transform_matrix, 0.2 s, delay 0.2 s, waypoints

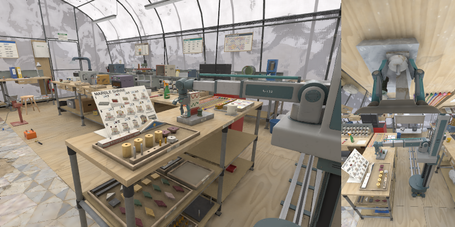R 766 30 925, -2 -20 -98, 100 -8 0, 49. Base. Camera -16 1086 1294, 64 -72 -27, -75 -66 0
matrix: 0.077 0.997 -0.015 0.766 0.977 -0.079 -0.199 0.030 -0.200 0.001 -0.980 0.925; gripper: 0.049
base: 0.000 0.000 0.000

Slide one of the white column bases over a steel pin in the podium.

matrix: 0.077 0.997 -0.015 0.766 0.977 -0.079 -0.199 0.030 -0.200 0.001 -0.980 0.924; gripper: 0.060
base: 0.000 -0.001 0.000
